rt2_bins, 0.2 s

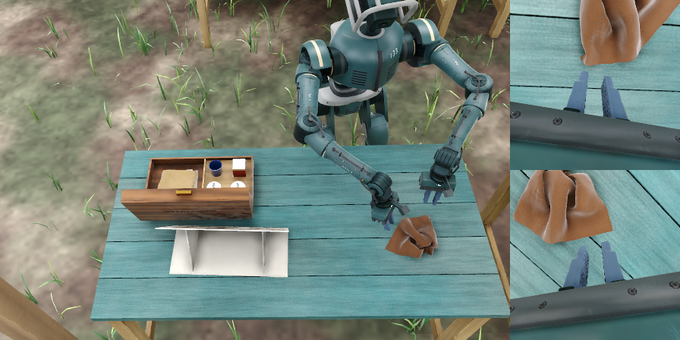R 644 -126 110, 25 23 -94, 66 -75 -1, 20. L 595 51 112, 15 -7 -99, -41 -91 0, 20. Base. Camera 1305 -706 1558, -57 11 -82, 24 97 -4

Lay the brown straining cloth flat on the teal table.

0 140 127 126 128 128 128 209 134 128 126 128 128 128 208 128 128 128
